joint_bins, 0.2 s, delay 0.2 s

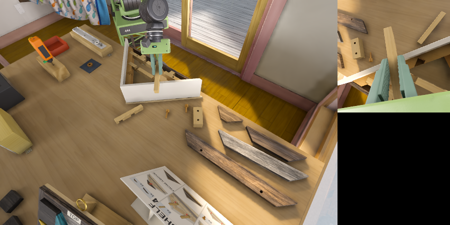R joints -6 28 121 74 -11 127, 840 31 160, 57 -13 -81, -30 -95 -6, 17. Torso joints 615. Base. Camera 1398 -25 703, -55 9 -83, 23 97 -5

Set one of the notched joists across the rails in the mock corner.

115 129 133 147 91 153 19 128 128 128 128
